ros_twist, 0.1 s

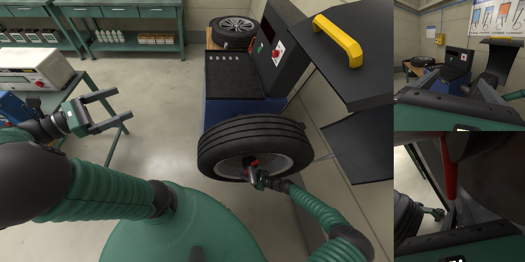R 492 -14 557, -7 77 -63, 98 18 11, 18. L 199 444 1158, 96 -26 -7, -27 -96 -9, 110. Base. Camera 88 45 1487, 44 35 -83, 62 -79 0

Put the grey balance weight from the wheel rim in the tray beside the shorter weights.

right_twist: {linear: {x: -0.095, y: -0.094, z: 0.033}, angular: {x: 0.01, y: -0.02, z: -0.01}}
right_gripper: {position: 0.000}
left_twist: {linear: {x: 0.000, y: 0.000, z: 0.000}, angular: {x: 0.00, y: 0.00, z: 0.00}}
left_gripper: {position: 0.110}
cmd_vel: {linear: {x: 0.000, y: 0.000}, angular: {z: 0.00}}
